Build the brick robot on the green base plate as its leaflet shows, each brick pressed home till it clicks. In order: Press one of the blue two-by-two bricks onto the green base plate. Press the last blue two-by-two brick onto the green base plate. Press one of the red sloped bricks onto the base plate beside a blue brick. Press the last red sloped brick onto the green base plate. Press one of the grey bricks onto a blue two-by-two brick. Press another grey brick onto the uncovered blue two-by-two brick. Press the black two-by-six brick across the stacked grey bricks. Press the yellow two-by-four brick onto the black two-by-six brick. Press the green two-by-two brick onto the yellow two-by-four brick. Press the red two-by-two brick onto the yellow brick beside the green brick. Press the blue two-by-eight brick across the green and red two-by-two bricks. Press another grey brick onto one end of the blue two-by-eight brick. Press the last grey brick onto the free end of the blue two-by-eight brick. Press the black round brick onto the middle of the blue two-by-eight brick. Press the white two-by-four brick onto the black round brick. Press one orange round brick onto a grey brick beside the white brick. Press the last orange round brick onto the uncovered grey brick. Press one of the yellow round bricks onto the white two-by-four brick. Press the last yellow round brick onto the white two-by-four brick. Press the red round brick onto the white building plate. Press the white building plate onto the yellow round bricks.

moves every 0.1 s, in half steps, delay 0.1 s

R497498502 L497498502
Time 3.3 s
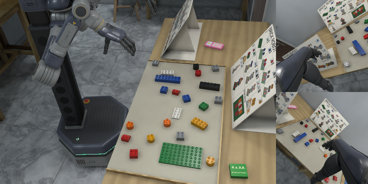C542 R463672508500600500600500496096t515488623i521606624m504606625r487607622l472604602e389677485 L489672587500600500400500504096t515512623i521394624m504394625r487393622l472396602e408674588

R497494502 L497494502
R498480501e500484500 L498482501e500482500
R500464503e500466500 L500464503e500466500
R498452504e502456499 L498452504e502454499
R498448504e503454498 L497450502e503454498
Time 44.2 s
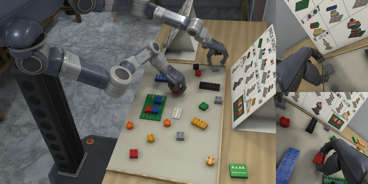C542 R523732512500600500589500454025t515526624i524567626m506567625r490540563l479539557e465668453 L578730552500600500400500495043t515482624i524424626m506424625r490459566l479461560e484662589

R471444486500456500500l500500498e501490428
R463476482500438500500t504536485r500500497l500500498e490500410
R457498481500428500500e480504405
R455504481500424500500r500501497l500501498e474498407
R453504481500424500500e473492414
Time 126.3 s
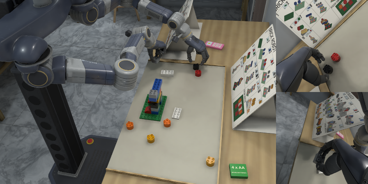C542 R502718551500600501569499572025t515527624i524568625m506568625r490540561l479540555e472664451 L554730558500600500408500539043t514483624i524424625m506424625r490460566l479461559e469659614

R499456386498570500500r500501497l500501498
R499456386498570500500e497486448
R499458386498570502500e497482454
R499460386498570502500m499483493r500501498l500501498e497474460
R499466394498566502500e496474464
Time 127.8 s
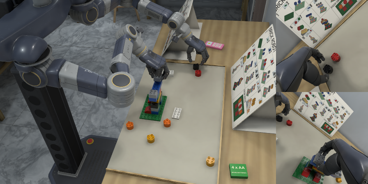C542 R502704501500600500596500474025t515527624i524568625m506568625r490542556l478542551e470659430 L554730558500600500408500539043t514483624i524424625m506424625r490460566l479461559e469659614

R498506496 L498526498
R498508496 L498528498
R496506496 L498524498
R496506498 L498512500
R498506498
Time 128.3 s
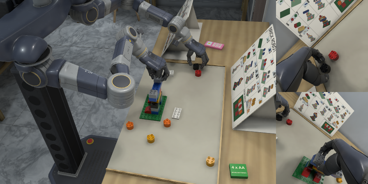C542 R502706501500600500597500474025t515527624i524568625m506568625r490542556l478542551e470660430 L554737558500600500408500539043t514483624i524424625m506424625r490460566l479461559e469663612

R498508498 L498498498
R498514498
R498518498
R498518498
hold
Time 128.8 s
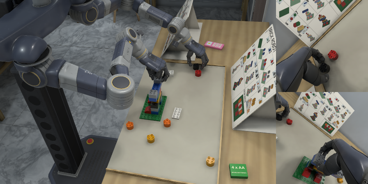C542 R502707501501600500597499474025t515527624i524567625m506567624r490542556l478542551e469661430 L554737558500600500408500539043t514483624i524424625m506424625r490460566l479461559e469663612

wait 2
Rt505534487r499501500
L500500500
L502500502
hold
L500498498
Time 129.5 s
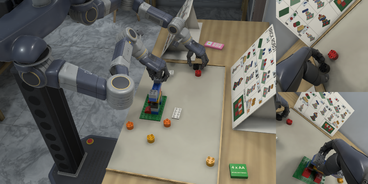C542 R502707501501600500597499474025t515527624i524567625m506567624r490543556l478542551e469661430 L554737558500600500408500539043t514483624i524424625m506424625r490460566l479461559e469663612

hold
Rt503526491i498487496m499488495 Lt501496500i500504500m500504500
R496512498t501509498i499496499m500496499 L498500500t501495500i500505500m500505500
R496510498t500499500i500501500m500501500 Li500505500m500505500
R496508496t500498500i500502500m500502500 L498502498t500496500i500505500m500505500
R496504498t500497500i500503500m500503500 Lt500497500i500505500m500505500
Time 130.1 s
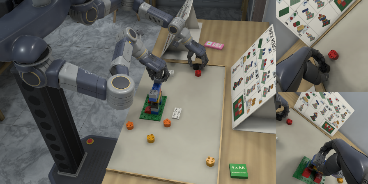C542 R502708501500600500597500474029t515525624i524569625m506569624r490543556l478542551e469661430 L554737558500600500408500539034t515478624i524429625m506429625r490460566l479461559e469663612

R496496498t500496500i500504500m500504500 L498500498t500497500i500505500m500505500
R496488498t500492500i500507501m500507501r500499502l500498504 Lt500497500i500505500m500505500
R498470496500496500500t500494500i500505500m500505500r500498506l500499503e502480494 Lt500501500i499500500m500505500
R499454490500490500500t500497500m500503500r500499504l501498506e499472482 L496494500t499500500i500501500m500501500
R506460466500468500500e480478439 L496474498t501487497i499507498m500505497r500500499l500500499
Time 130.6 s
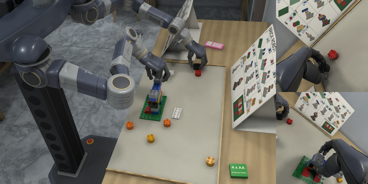C542 R502704501500600500597500476043t515518624i524576625m506576625r490541560l478540554e469657428 L554737558500600500408500539028t515478624i524434626m506436626r490460566l479461559e469663612

R508474441500444500500r500500502l500500503e453492391 L494450494t502473492i498513496m499510495r500500497l501500497
R509490425502428500500l500500502e428504372 L478430473500502500500m499511495e499458510
R511502419502422500500r500500502e414514379 L461422452500506500500i498513496r500500497e500450506
R511512423500426500500r500500502l501500502e414516401 L448434435500508500500t503475492i498514495m500512495r500500497l501500498
R510518431500432500500r500500502e425508429 L439452426500508500500t503471490i498516495m500513495l500500498
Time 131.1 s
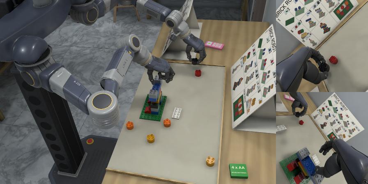C542 R505700483499600499594501534043t515518624i524576625m506576625r490541563l478539558e451658399 L549722551500600500409500541024t515474624i523435625m505436625r491460562l479461556e468653615

R510546437502436500500r500500502l501500501e435524450 L433460418500508500500t504468488i498517494m500515494r500500497l500500498
R512582437502438498500e444552469 L428458412500510502500t504466487i498518494m500515493r500500497l500500498
R510602443502444498500r500499501e457568489 L424454407500510502500l500499498
R507602451500452498500e474564504 L422454405500510500500r499499498l500499498
R504582466500466498500r500499501e487548509 L424454405500510500500
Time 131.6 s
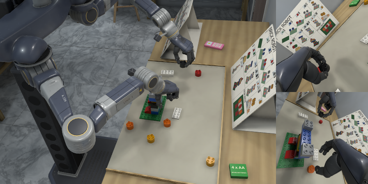C542 R508719467499600500561500579043t515518624i524576625m506576625r490541565l479539559e438670392 L530710527500600500413500549023t515474624i524435625m507436625r491460558l479460553e474646610

R501558482500480500500 L422456407500510502500
R499532492 L422458407500512500500r500499499l500499499
R498512498498496498500 L422466405500512500500e556486432
L424484407500510502500e557486420
R496498500500500500500 L428502414500508502500r500498499l500499499
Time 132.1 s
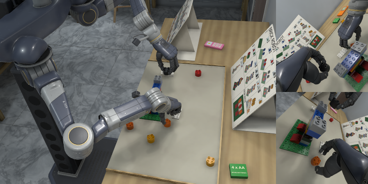C542 R509730463500600500550500587043t515518624i524576625m506576625r490540566l479539559e436675393 L509699501500600500418500558023t515474624i524436625m507436625r490459557l478459551e488641593

L448518437500508500500
L470530466
L487526489
L496512500498500500500
hold
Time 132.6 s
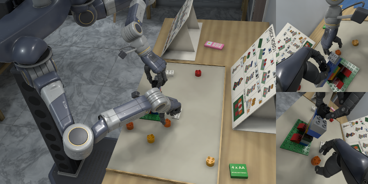C542 R509730463500600500550500587043t515518624i524576625m506576625r490540566l479539559e436675393 L499705489500600500421500561023t515474624i524436625m507436625r490457556l478458551e494645583

hold
L498498500
Lt505466486
hold
R500500502 L498498502
hold
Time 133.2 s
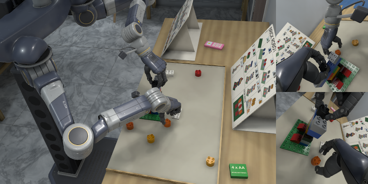C542 R509730463500600500550500587043t515518624i524576625m506576625r490540566l479539559e436675393 L499705490500600500421500561023t515474624i524435625m507436625r490457556l478458551e494645583

hold
hold
L498502502
L498506504500498500500
L498506504
L498506502
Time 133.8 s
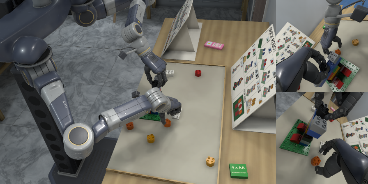C542 R509730463500600500550500587043t515518624i524576625m506576625r490540566l479539559e437675393 L499706490500600500420500560023t515474624i524435625m507436625r490457556l478458551e493646584

L498506500
L498506500
L498508500t505467487i497519493
L498512500e502502496
L498516500e502504496
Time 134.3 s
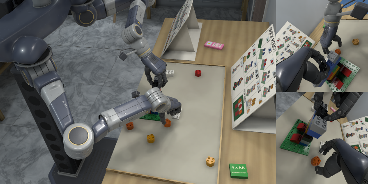C542 R509730463500600500550500587043t515518624i524576625m506576625r490540566l479539559e437675393 L499707490500600500420500560023t516474624i525435625m507436625r490457556l478458551e493646584

L498518500e502508498
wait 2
Lt503466487i496517494
hold
Lt502474492i497513496m499512495
Lt501491498i500505499m500504499
L496510502t501501500i501500500m500499500
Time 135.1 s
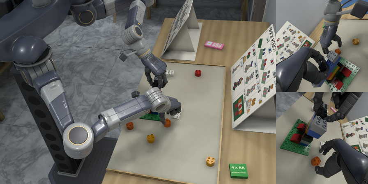C542 R509730463500600500550500587043t515518624i524576625m506576625r490540566l479539559e437675393 L500708490500600499420501560024t515475624i524436625m506437625r490457556l478458551e493646584

L496508502t501502500i501498500m500498500
L496504500t501503500i500497500m500497500
L496498500t500504500i500496500m500496500
L496492502t500508500i500489500m500489500r500500503l500502503
L498472504500502500500t500505500i499490500m500491500r500501504
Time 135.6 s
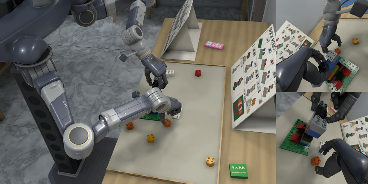C542 R509730463500600500550500587043t515518624i524576625m506576625r490540566l479539559e437675393 L499708490500600500420500560035t515480624i525430625m506430625r490457556l478458551e493646584

L503456514500508500500t500502500i499494500r500502507l501502506
L511462549502526500500i499499500r500501504l501501503
L521476585502544500500r499499504e425472619
L524494597498550500500r500500502l500500502e411474612
L524510591498546500500r500500502
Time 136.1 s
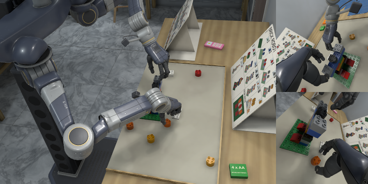C542 R509730463500600500550500587043t515518624i524576625m506576625r490540566l479539559e437675393 L503700506500600501440499580043t515483624i524424625m506424625r490458563l479461556e479639604

L523520585500544500500
L523536583500546500500r500501501l500500502
L523552583500546500500r500501501e446584539
L524564589500550500500
L524570597500554500500r500500501
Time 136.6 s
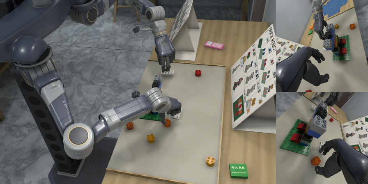C542 R509730463500600500550500587043t515518624i524576625m506576625r490540566l479539559e437675393 L510712529500600500479500598043t515483624i524424625m506424625r490460565l478461559e463656618

L522572593500552498500r500500501
L521568583502546498500e499540490
L516556559502534500500e509524487
L508544534502520500500e509516489
L503526514502510498500
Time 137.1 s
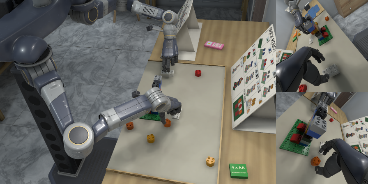C542 R509730464500600500550500587043t515518624i524576625m506576625r490540566l479539559e437675393 L516729548499600499515501599043t515483624i524424625m506424625r490460566l478461559e460668617

L498508504
hold
hold
L500512498
L500528498
